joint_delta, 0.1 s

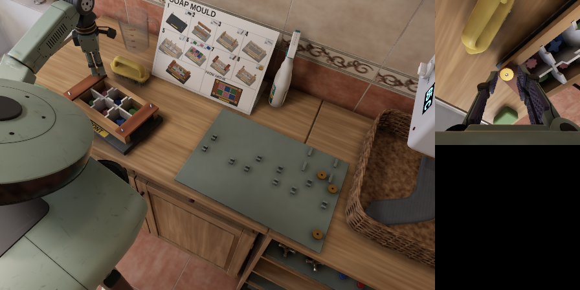R joints -93 107 76 83 74 106 48, 580 410 113, 0 0 -100, -68 -74 0, 38. Torso joints 603. Base. Camera 71 -371 911, 50 27 -82, 56 -82 7

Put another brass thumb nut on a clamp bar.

R492513475555471507462504 B500500500
